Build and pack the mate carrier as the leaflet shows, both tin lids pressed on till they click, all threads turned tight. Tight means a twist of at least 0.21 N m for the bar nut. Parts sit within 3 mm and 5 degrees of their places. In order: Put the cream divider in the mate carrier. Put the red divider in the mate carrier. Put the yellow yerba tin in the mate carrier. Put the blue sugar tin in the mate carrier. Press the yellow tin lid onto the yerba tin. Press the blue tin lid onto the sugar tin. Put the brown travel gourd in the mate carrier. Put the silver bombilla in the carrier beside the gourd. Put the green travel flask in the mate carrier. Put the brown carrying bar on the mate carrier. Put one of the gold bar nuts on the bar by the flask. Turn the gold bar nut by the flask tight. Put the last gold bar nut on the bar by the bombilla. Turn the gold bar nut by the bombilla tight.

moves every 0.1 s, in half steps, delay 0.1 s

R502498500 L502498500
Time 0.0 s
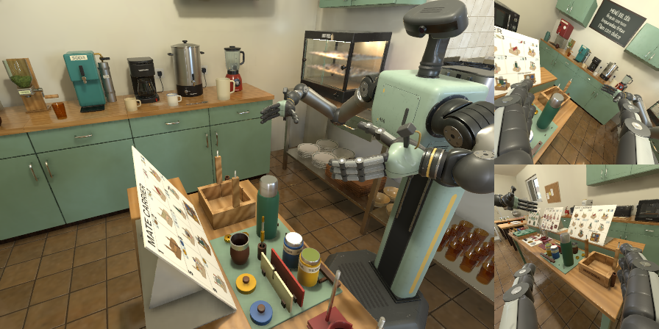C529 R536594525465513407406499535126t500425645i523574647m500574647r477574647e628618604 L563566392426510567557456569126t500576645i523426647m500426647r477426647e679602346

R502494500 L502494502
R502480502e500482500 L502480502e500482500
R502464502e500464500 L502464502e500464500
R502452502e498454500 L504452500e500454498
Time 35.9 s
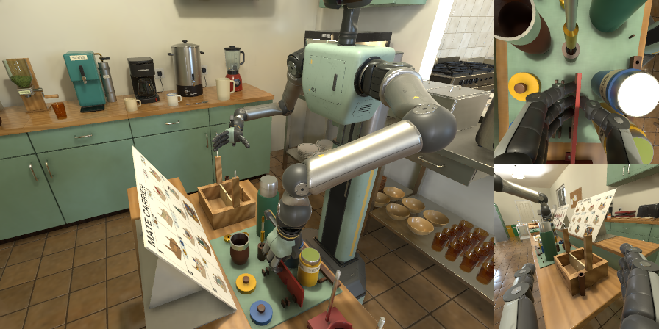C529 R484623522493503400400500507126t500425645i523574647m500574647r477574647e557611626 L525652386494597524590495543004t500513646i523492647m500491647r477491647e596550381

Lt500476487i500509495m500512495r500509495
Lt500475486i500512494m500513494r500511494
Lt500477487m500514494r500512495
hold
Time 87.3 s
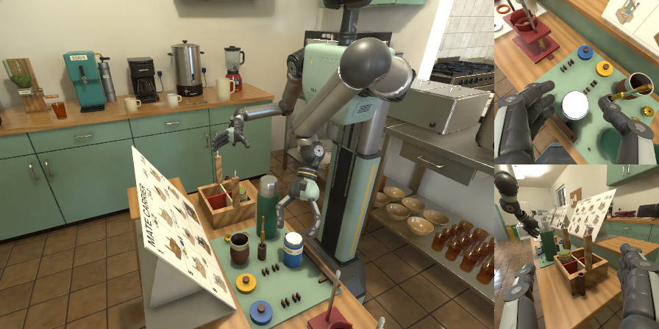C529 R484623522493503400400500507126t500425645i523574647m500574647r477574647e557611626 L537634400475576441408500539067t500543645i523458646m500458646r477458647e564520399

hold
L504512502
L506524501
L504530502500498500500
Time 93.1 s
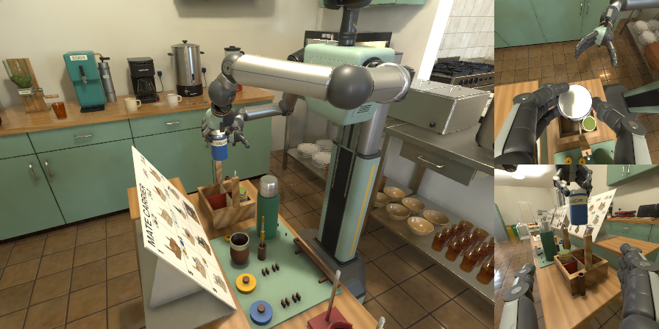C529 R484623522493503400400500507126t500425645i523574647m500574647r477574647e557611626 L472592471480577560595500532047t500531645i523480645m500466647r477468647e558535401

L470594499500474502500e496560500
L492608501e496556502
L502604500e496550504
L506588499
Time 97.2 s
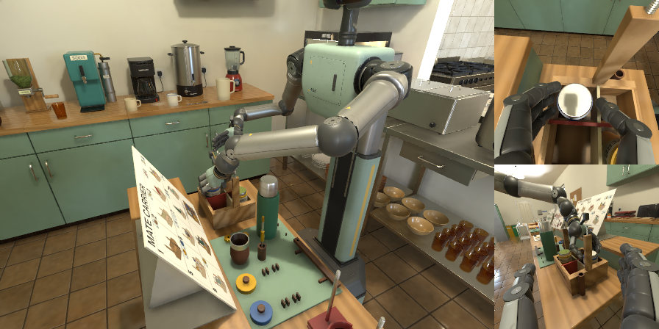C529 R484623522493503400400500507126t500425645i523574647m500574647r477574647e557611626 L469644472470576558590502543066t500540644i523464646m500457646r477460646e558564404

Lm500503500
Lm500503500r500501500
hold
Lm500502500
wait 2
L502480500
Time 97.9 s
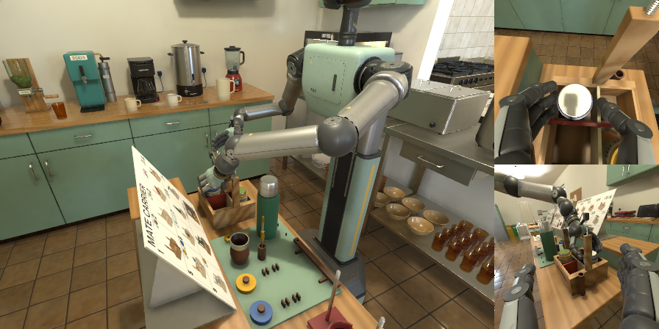C529 R484623522493503400400500507126t500425645i523574647m500574647r477574647e557611626 L469644472470576558590502543062t500541645i523462646m500461647r477461647e558564404

L502456500
L502428498
L503410494500502500500
L501404476496508498500e491436491
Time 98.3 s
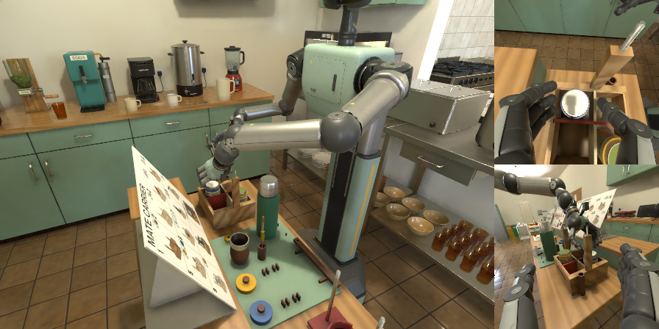C529 R484623522493503400400500507126t500425645i523574647m500574647r477574647e557611626 L468630471470575558590502543062t500541645i523462646m500461647r477461647e559558401

L495408454492514497500e486424502
L490438427485522494500e470422519
L490474407481528492500
L494496396479532494500
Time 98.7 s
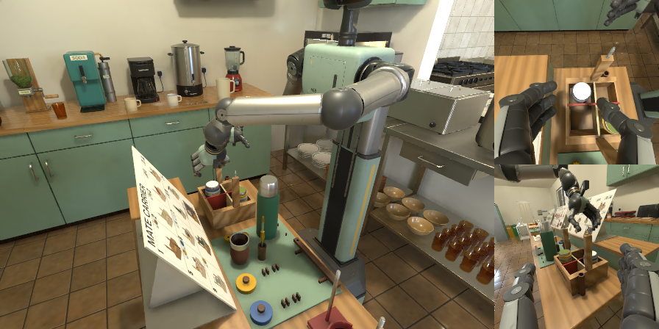C529 R484623522493503400400500507126t500425645i523574647m500574647r477574647e557611626 L467618459480581555595502532062t500541645i523462646m500461647r477461647e556545402

L506500391479532496500
L520504391478532498500
L531506396476532499500
L539508399476532501500
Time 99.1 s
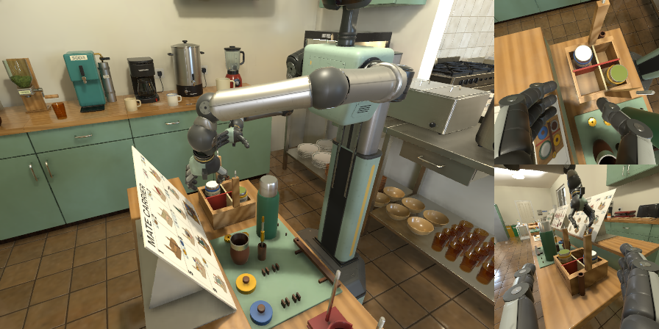C529 R484623522493503400400500507126t500425645i523574647m500574647r477574647e557611626 L470619433495590544600503505062t500541645i523462646m500461647r477461647e548534411

L545508400476532501500e499468506
L547510402478530500500
L547508400478532500500
L548510404478530502500e507502491
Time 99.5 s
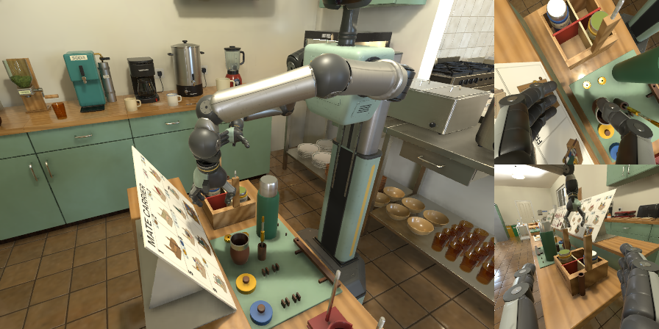C529 R484623522493503400400500507126t500425645i523574647m500574647r477574647e557611626 L479621412503596529598503481062t500541645i523462646m500461647r477461647e550528411

L552508404476530503500e518500480
L556510409478530504500e529500469
L558510409479532506500e542494459
L563518414479530506500e551502452
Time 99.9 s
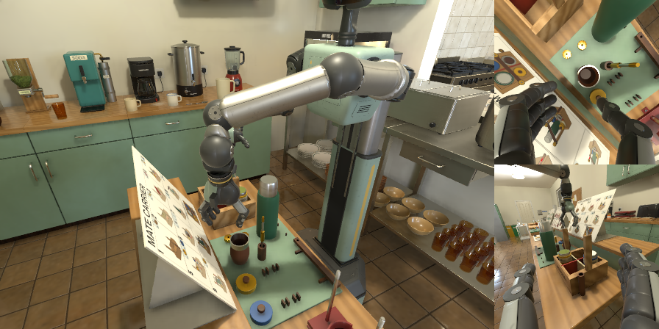C529 R484623522493503400400500507126t500425645i523574647m500574647r477574647e557611626 L490623391504599512591502458062t500541645i523462646m500461647r477461647e557527403

L562528425481528506500e557516449
L548556442487522506500e544540459
L530586464491514505500
L514596484
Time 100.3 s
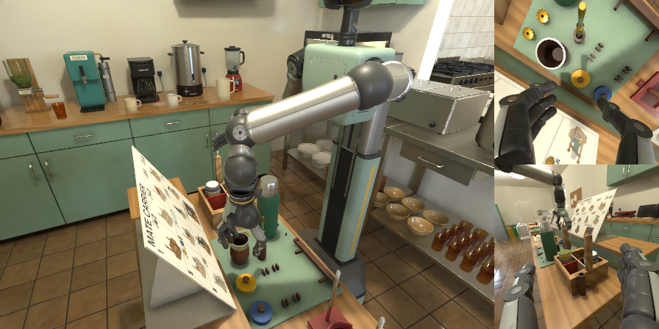C529 R484623522493503400400500507126t500425645i523574647m500574647r477574647e557611626 L500635377501600501583500444062t500541645i523462646m500461647r477461647e567534394

L506592495e488566501
L500570502e485558506
L502546502
L502518502
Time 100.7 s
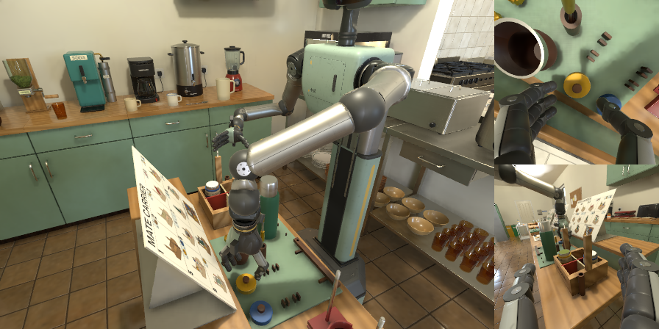C529 R484623522493503400400500507126t500425645i523574647m500574647r477574647e557611626 L501651377501600500582500443062t500541645i523462646m500461647r477461647e565544395

hold
L502498502
hold
hold
L502508502t500496500i500503500m500503500r500504500
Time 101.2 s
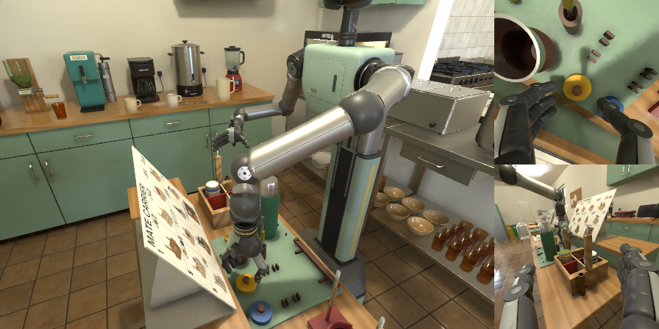C529 R484623522493503400400500507126t500425645i523574647m500574647r477574647e557611626 L501652377500600500582500443062t500541645i523462646m500461647r477461647e565545395

L502518502500502500500t500493500i500507500m500507500r500507500
L502528502t500490500i500510500m500510500r500510500
L502530502t500489500i500511500m500511500r500511500
L504528502t500497500i500501500m500502500r500502500
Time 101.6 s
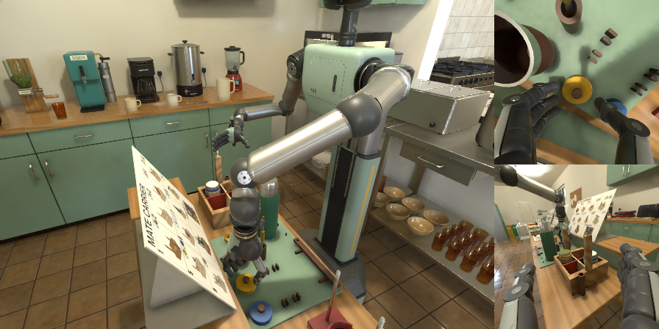C529 R484623522493503400400500507126t500425645i523574647m500574647r477574647e557611626 L501656377500600500582500443051t500535645i523467646m500467647r477467647e564548395

L502518500t500487497i500506499m500506499r500507499
L502510502t500498500i500502500m500502500r500503500
L502502502t500497501i500504501m500504500r500504500
Lt500494499i500503500m500504499r500504499
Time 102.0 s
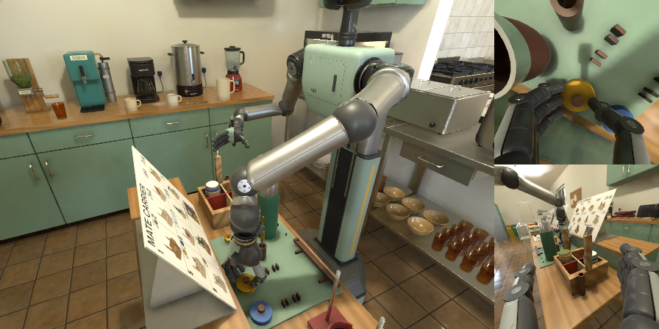C529 R484623522493503400400500507126t500425645i523574647m500574647r477574647e557611626 L501661377500600501582500443035t500526644i523474646m500473646r477475646e563551396

Lt500484495i500508498m500509498r500508498
Lm500508498r500508498
Lt500492498i500504499r500504499
Lt500498500i500502500m500500501r500502500
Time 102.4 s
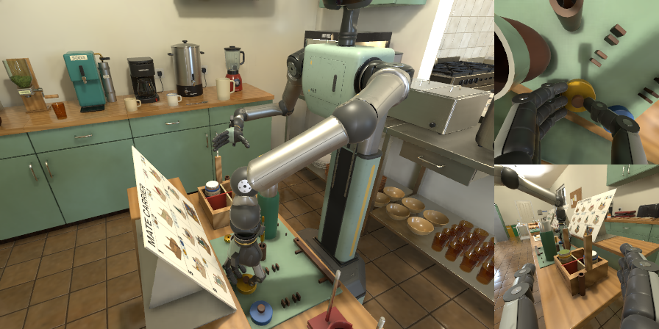C529 R484623522493503400400500507126t500425645i523574647m500574647r477574647e557611626 L501661377500600500582500443019t500518642i523477646m500481645r477478646e563551396

Lt500501501i500501500m500497501r500501500
Lt500500501i500502500m500498501r500502500
Lt500491497i500506499m500503499r500506499
Lt500490496m500504499
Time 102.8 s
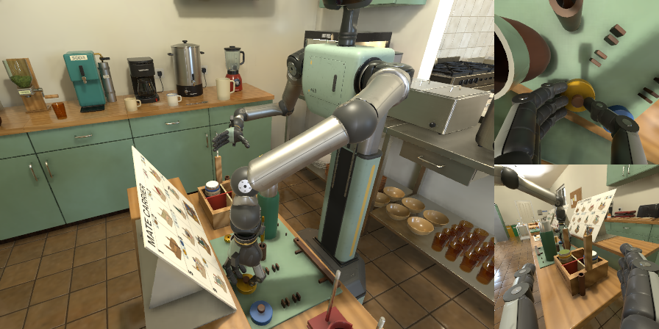C529 R484623522493503400400500507126t500425645i523574647m500574647r477574647e557611626 L501661377500600500582500443022t500519643i523477646m500480645r477479646e563551396

Lt500490496i500507498m500504499r500507498
Lt500487495i500510497m500506499r500510497
Lt500487495
Lt500486495i500511497r500511497
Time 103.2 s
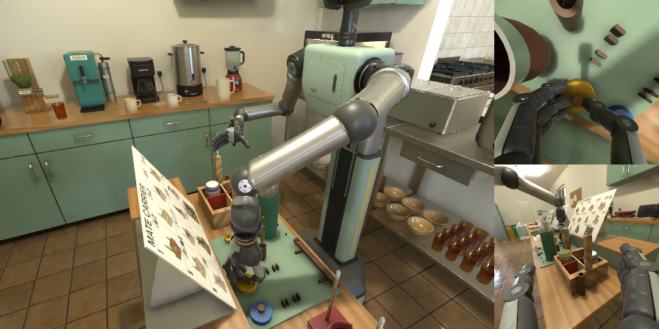C529 R484623522493503400400500507126t500425645i523574647m500574647r477574647e557611626 L501661377500600501582500443014t500517643i523477646m500485645r477479646e563551396

Lt500489496i500509498r500509498
Lt500496499i500503500m500501500r500503500
Lt500501500i500499500m500499500r500499500
hold
Lt500501500i500498500m500499500r500498500
Lt500501500m500498500
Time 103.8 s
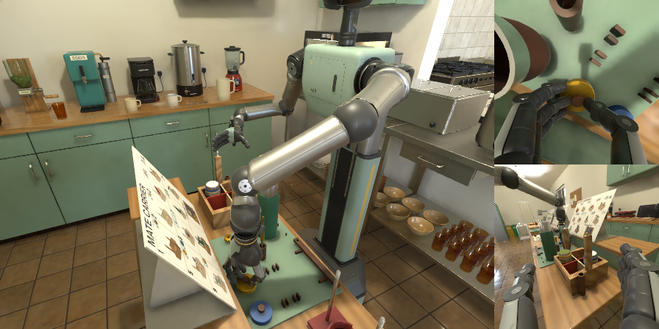C529 R484623522493503400400500507126t500425645i523574647m500574647r477574647e557611626 L501661377500600501582500443017t500519643i523476647m500484645r477478646e563551396

hold
Li500501500
hold
L502498500
L502496500
hold
L502496502
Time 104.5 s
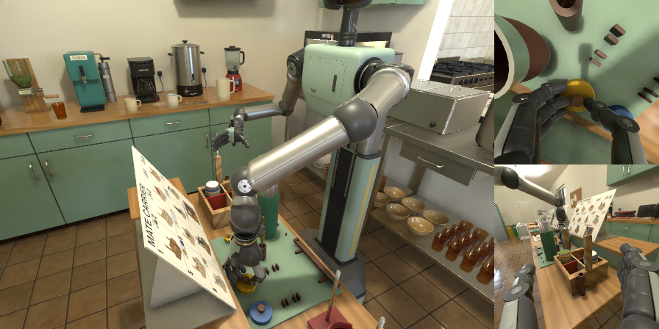C529 R484623522493503400400500507126t500425645i523574647m500574647r477574647e557611626 L501661377500600500582500443020t500520643i523476647m500482645r477477646e563551396

L502496502
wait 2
Lt500502502i500502500m500498502r500501500
Lt500499502i500505500m500501502r500505500
Lm500502501
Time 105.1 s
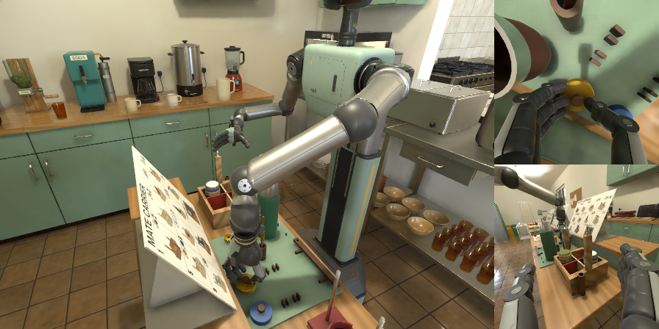C529 R484623522493503400400500507126t500425645i523574647m500574647r477574647e557611626 L501660377500600500582500443022t500521644i523478647m500481646r477478647e563551396

Lt500497501i500505500m500505500r500505500
Lt500496500i500505500m500505500r500505500
Lt500495500i500505500m500505500r500505500
Lt500500499i500505500m500499500r500505500
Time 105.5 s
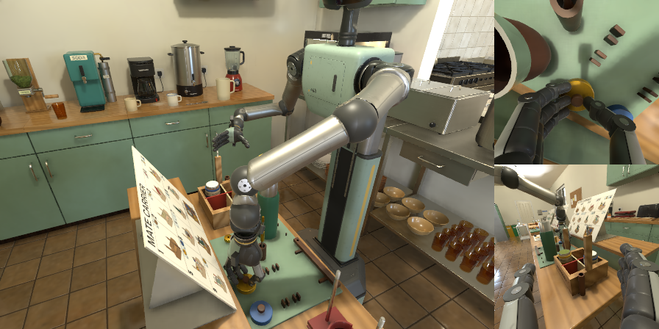C529 R484623522493503400400500507126t500425645i523574647m500574647r477574647e557611626 L501660377500600500582500443016t500518645i523484647m500484647r477484647e563551396

Lt500501500i500505500r500505500
Lt500494498i500502499m500504498r500502499
Lt500482493i500506497m500511496r500506497
Lt500473487i500511495m500516495r500511495
